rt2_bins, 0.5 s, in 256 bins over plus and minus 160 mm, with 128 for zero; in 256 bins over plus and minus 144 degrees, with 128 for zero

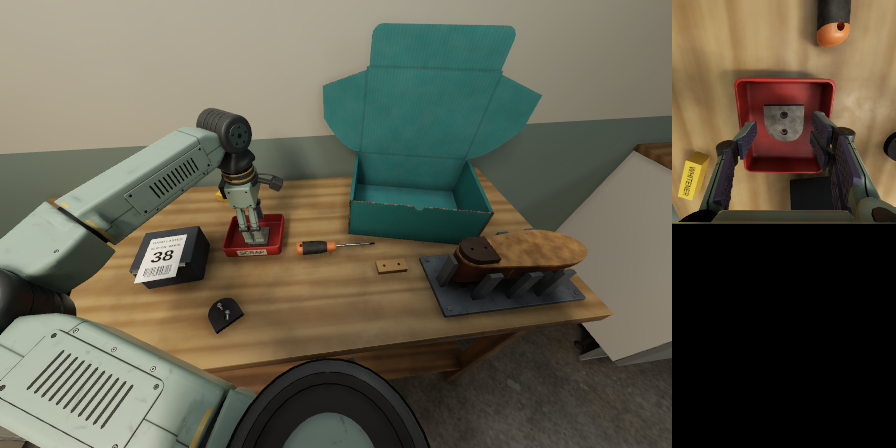R 675 167 55, 1 1 -100, -100 0 -1, 68. Base. Head -4 46. Camera 236 -5 499, 69 -5 -72, -7 -100 0

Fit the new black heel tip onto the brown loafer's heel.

0 79 140 148 140 115 112 94 128 128 128 128 128
